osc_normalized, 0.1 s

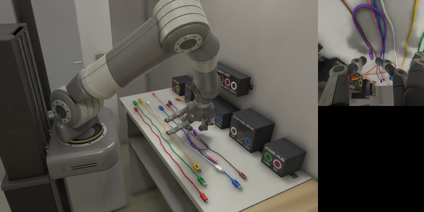R 517 168 43, 9 41 -91, -98 22 0, 24, tips 0 -24 176, 30 120 161, 0 23 178, -30 125 156. Camera 123 -699 648, 22 85 -47, 97 -25 0

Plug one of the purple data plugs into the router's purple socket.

[-0.002, 0.005, -0.035, -0.001, 0.012, 0.010, 0.70, 0.000, 0.010, -0.001, 0.000, 0.000, 0.000, 0.000, -0.006, 0.001, 0.000, 0.000, 0.000]
